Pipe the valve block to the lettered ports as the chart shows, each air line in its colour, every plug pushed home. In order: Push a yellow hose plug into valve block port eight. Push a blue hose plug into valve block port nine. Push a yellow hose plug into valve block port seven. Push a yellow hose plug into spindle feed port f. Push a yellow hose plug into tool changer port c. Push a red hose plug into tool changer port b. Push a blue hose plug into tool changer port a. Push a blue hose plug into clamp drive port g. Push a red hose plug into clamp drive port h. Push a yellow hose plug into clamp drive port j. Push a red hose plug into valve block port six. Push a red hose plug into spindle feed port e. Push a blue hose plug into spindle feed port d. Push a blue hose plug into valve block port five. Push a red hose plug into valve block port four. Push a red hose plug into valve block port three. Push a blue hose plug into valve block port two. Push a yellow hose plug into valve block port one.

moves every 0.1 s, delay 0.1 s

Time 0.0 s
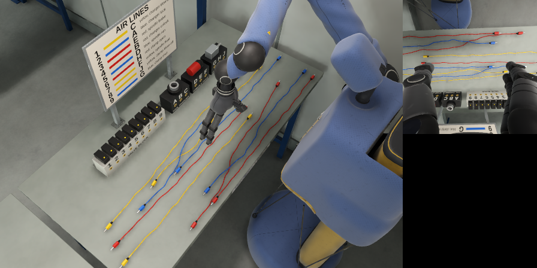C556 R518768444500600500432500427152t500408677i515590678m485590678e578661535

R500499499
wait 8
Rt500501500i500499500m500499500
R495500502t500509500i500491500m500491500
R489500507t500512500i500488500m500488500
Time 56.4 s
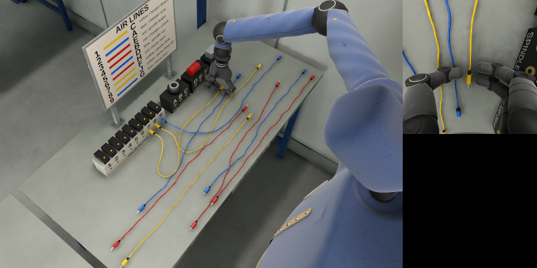C556 R523842544500600499418500557023t500477658i515522660m485522660e610702504

hold
hold
R500499499
hold
Rt500504500i500496500m500496500
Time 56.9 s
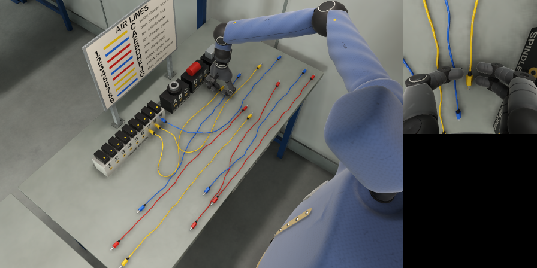C556 R523843544500600500418500557023t500477658i515522660m485522660e609703504

Rt500505500i500495500m500495500
Ri500495500
Rt500503500i500495500m500495500
Rt500503500i500495500m500495500
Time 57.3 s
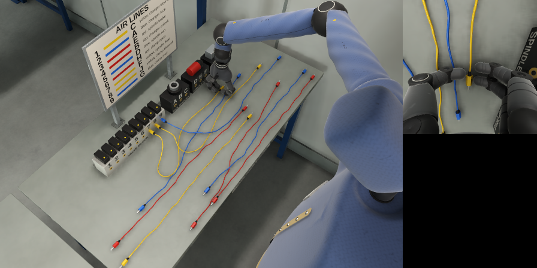C556 R523843544500600500418500557014t500481658i515518660m485518660e609703504

Rt500503500i500495500m500495500
Rt500503500i500495500m500495500
Rt500504500i500495500m500495500
Rt500504500i500495500m500499500
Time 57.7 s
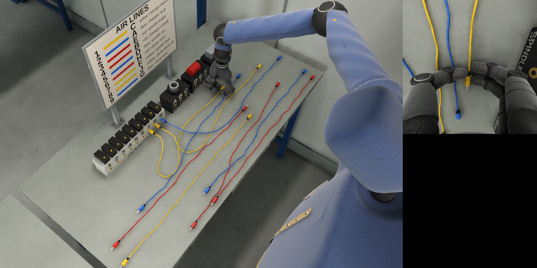C556 R523843544500600500418500557005t500485659i515511660m485512660e609703504

Rt500500499i500500499
Rt500503498i500498498m500496498
hold
R500497498
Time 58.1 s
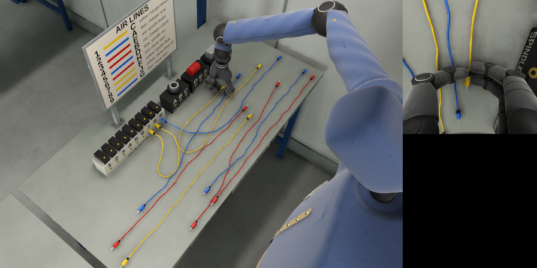C556 R523843544500600500418500557001t500487658i515509659m485511660e609703504

R500494497
R500489497
R499484497500498500500t500503499i500498500
R498481497500495500500t500503498m500496498
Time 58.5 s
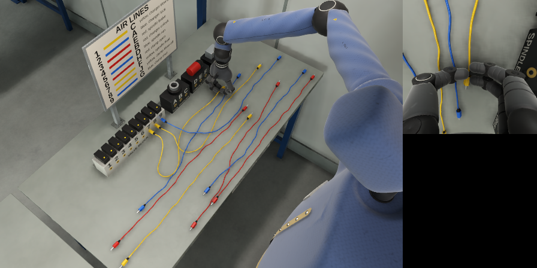C556 R523841544500600500418500557000t500487658i515508659m485510660e610702504

R498481496501491500500t500504498i500497499
R499482496501487499500m500495498
R499484496501482499500
R498484497501478499500e497488500
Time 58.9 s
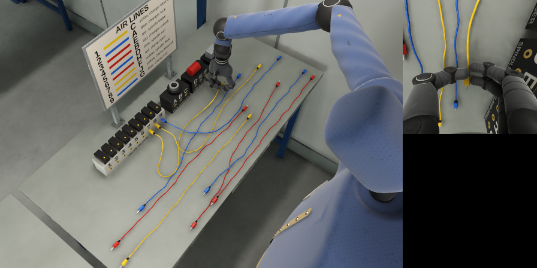C556 R523834543500600501411500546000t500488658i515507659m485510660e612698505

R500482497502475499500t500504498e498486501
R500479497502472499500i500498499e502485500
R502480497502471499500e503486500
R504481498502470500500e507486500
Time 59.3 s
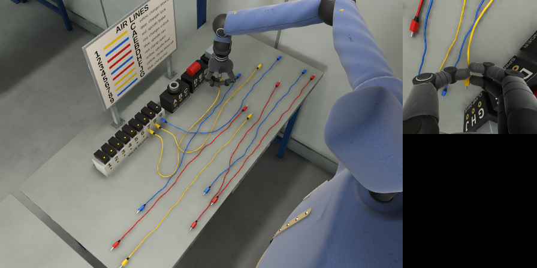C556 R522827542500600503401500510000t500488658i515507659m485510660e613691505

R508484501502471500500e509487500
R512490503502471500500
R506498506502471501500
R500506510502471501500
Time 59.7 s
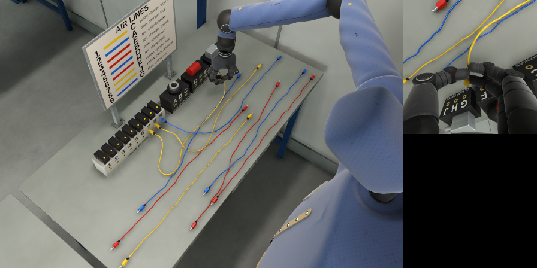C556 R526821543498600506408500461000t500488658i515507659m485510660e619685506

R495511510502470501500
R492511509502471501500e486502501
R490510508502476501500
R490509507502480501500
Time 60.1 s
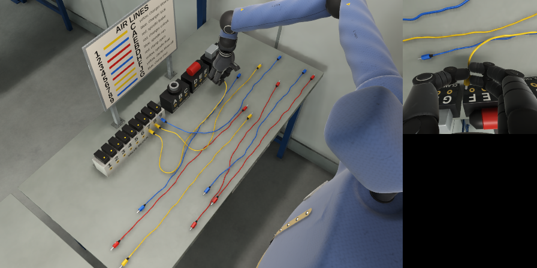C556 R523826548494600506434500425000t500488658i515507659m485510660e614685506

R490512507501487501500
R488512508501494501500
R489509505
R494505503
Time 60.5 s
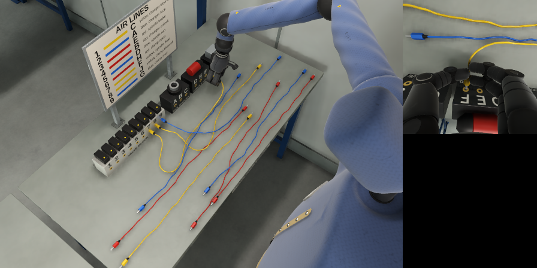C556 R519831552492600505447500415000t500488658i515507659m485510660e609687505

hold
hold
R500497498
hold
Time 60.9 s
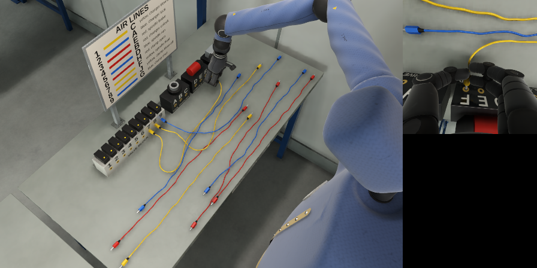C556 R517833553492599506447500415000t500488658i515507659m485510660e607689505

hold
hold
hold
hold
R498500500499500499500
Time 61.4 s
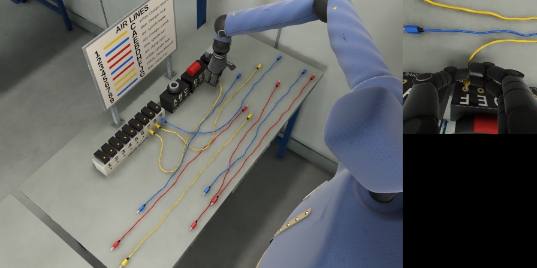C556 R517833553492599506447500415000t500488658i515507659m485510660e607689505

R496501501498501498500
R495502501499501498500
R497502501
R497501501
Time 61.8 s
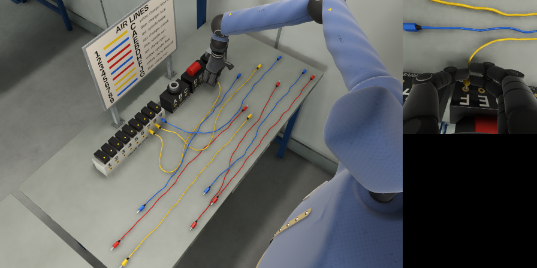C556 R515834554494600504446500416000t500488658i515507659m485510660e602690505

R497500501
R497499501
R497499501
R497498501
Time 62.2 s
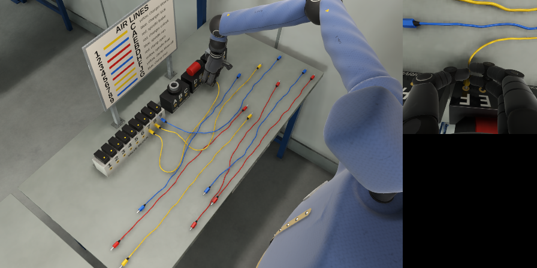C556 R514835555494600504446500416000t500488658i515507659m485510660e601691505

hold
hold
R495497502t500505497i500497498m500494497
R492496505t500508495i500494497m500491495
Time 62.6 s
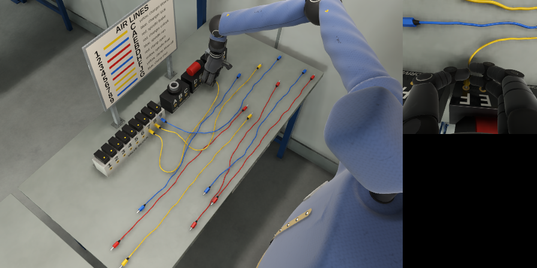C556 R514835555494600504446500416000t500488658i515507659m485510660e600691505

R490497506
R488497506500500500500
R487497507t500508496
R489498506
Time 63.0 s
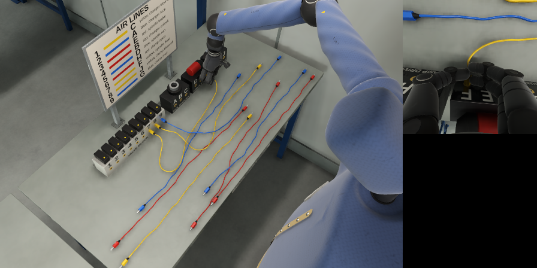C556 R512835557494600504445500416000t500489657i515506658m485510660e596692504

hold
R491497505
R494497502
R498497499e498499500
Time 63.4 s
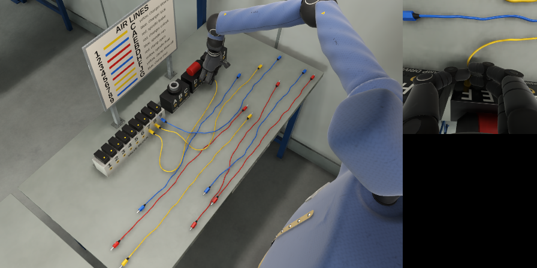C556 R512835557494600504445500416000t500489657i515506658m485510661e597692504

R500497497e499498500
R501498497
R500498497
hold
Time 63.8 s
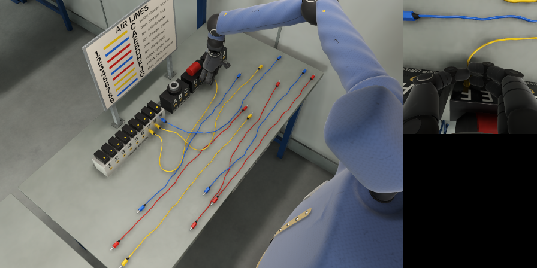C556 R512835557494600504445500416000t500489657i515506659m485510661e598691505

hold
Rt500506496i500497498m500492496
R500498497t500499499i500504500m500500498
Rt500490502i500513501m500509499
R501498498t500488503i500516502m500512500
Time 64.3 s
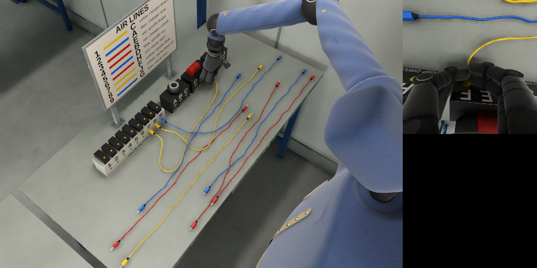C556 R512835556494600504445500416000t500487657i515508658m485510660e598691504

Rt500490501m500511501
hold
Rt500499499i500502500m500502500
hold
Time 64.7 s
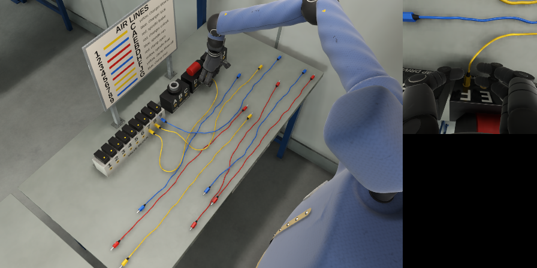C556 R512835556494600504446500416024t500476659i515522660m485522660e598690504

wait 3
R501498498
R502495497
R505491495
R510485491500501500500
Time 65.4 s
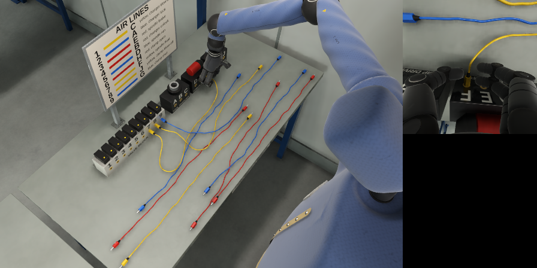C556 R513834556494600504446500416023t500476659i515522660m485522660e600689505

R516479486500503500500
R520476482500508500500
R521478478499516499500
R521482475498522499500e523496501
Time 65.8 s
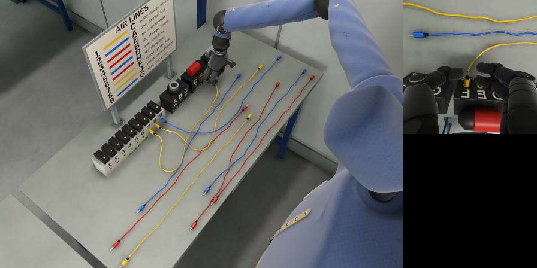C556 R520826550494600505438500422023t500476659i515522660m485522660e613685506

R519486473498525499500e520496500
R520490471498528499500
R520492470498529499500
R520495469498528499500
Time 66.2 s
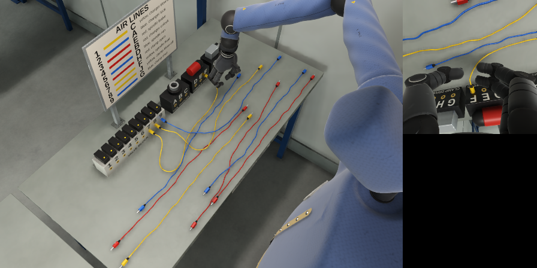C556 R528821540497600505415500447023t500476659i515522660m485522660e622683505

R519495469498528499500
R519496469497528499500e517503498
R518498469497528500500
R517499469498528500500
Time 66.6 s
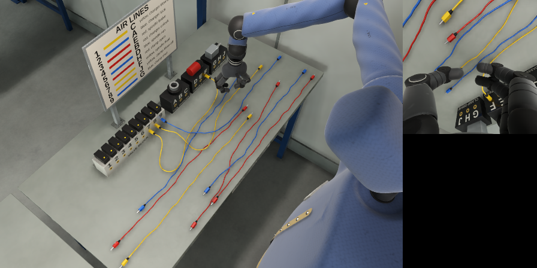C556 R537819525500600503400500492023t500476659i515522660m485522660e634685504

R518500469498527500500
R519501468498528500500
R518502468498528500500e516503497
R518504469498526500500
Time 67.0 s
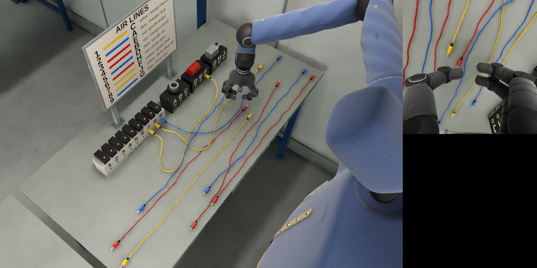C556 R545820512500600502406499534023t500476659i515522660m485522660e643687503

R517507469498523500500
R514511475498516500500
R510515482499509501500
R506515489499504501500
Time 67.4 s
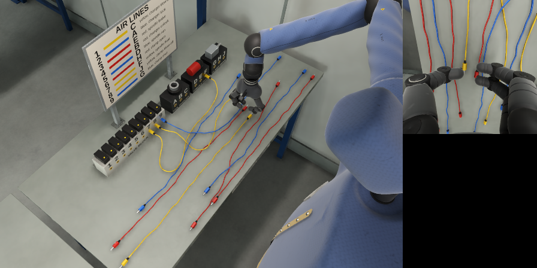C556 R552824501500600500420500560023t500476659i515522660m485522660e648690501

R503511494
R500505498500500500500
hold
hold
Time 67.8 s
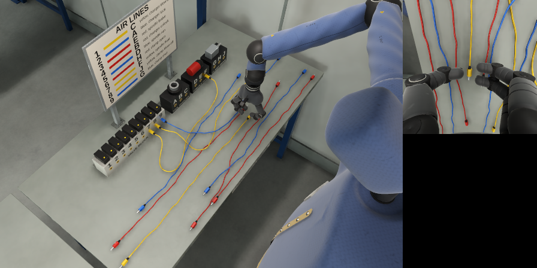C556 R553829499500600500421500562023t500476659i515522660m485522660e648692501

hold
hold
hold
hold
R501506501
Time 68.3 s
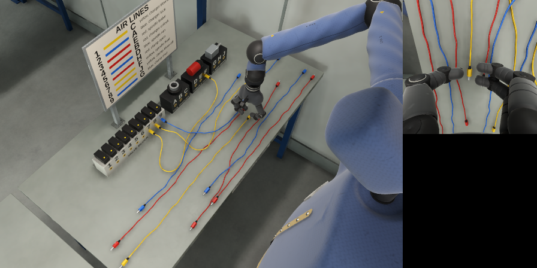C556 R553829499500600500421500562023t500476659i515522660m485522660e648692501

R502514503500499500500
R503521503500498499500
R503522503e492508501
R502519501501499500500e493505501
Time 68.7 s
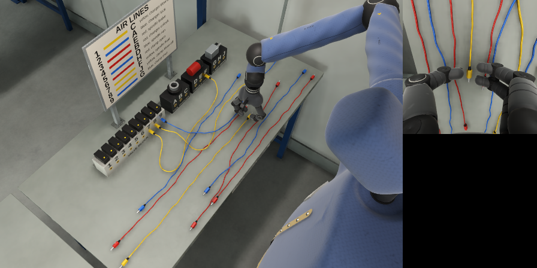C556 R554836500501600499420501560023t500476659i515522660m485522660e645695502

R501514499
R501509499
R500504499
R500501499
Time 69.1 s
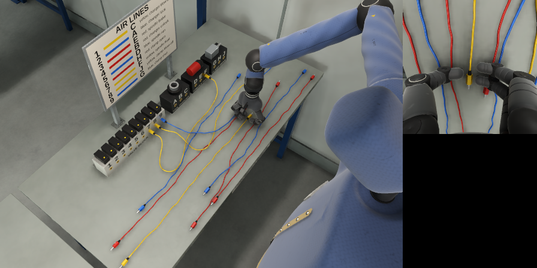C556 R554842501501600500420501560023t500476659i515522660m485522660e644697502

hold
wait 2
Rt500506500i500495500m500495500
hold
Rt500505500i500495500m500495500
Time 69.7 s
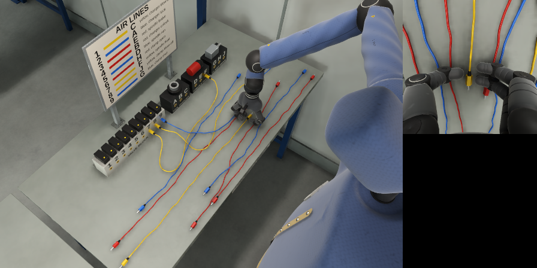C556 R554843501500600500420500560021t500478659i515521660m485521660e644697502

Rt500503500i500495500m500495500
Rt500502500i500495500m500495500
Rt500503500i500495500m500495500
Rt500504500i500495500m500495500
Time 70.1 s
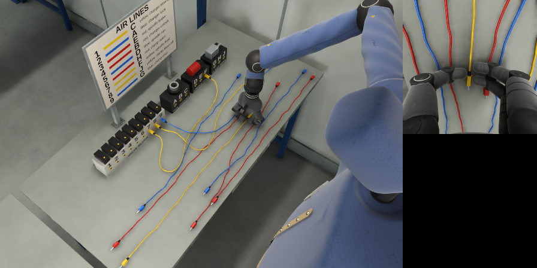C556 R554843501500600500420500560009t500483659i515515660m485515660e644697502

Rt500504500i500495500m500495500
Rt500499500i500495500m500500499
Ri500495500
Rt500498499i500494500
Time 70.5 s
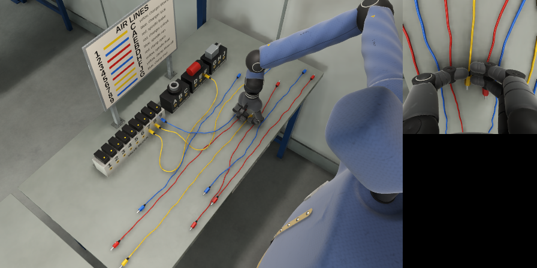C556 R554843501500600500420500560003t500485659i515508661m485512661e644697502

R500499498t500502499i500499499m500498499
Rt500504498i500500498m500497499
Rt500504499i500501499
R500496498
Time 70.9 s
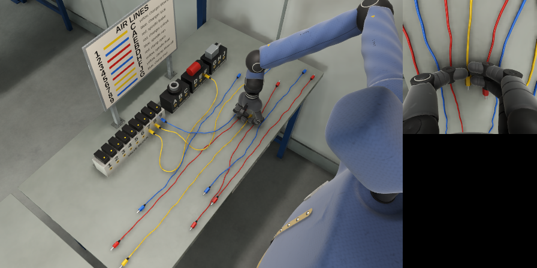C556 R554843501500600500420500560001t500486658i515506659m485512660e644697502

R500492498
R499487498m500497499
R498483497i500499499
R497477496500497500500
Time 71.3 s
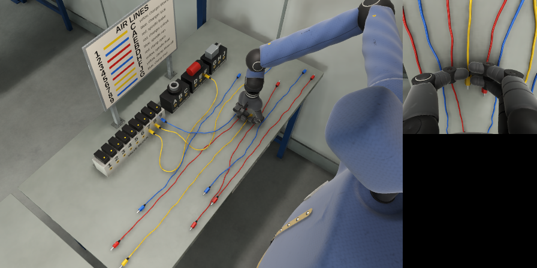C556 R554839501500600500420500560000t500486658i515506660m485511660e645695502

R495472496500492500500
R490471497501487499500t500503498i500498499m500497499
R484473499501482499500e487487504
R477477502501478499500t500504498e480488505
